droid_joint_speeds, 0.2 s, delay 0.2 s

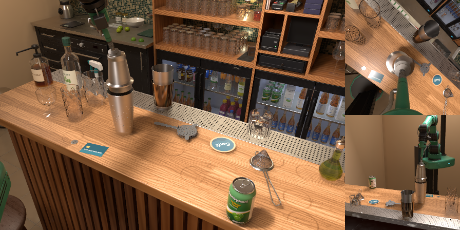R joints 44 30 -17 91 1 54 134, 469 -381 302, 28 -24 -93, -1 -97 25, 0. Torso joints 975. Camera -454 -335 631, 82 -21 -52, -25 -97 0

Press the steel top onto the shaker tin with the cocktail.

[0.00, -0.06, 0.01, 0.08, 0.00, -0.03, 0.00, 1.00, 0.000]
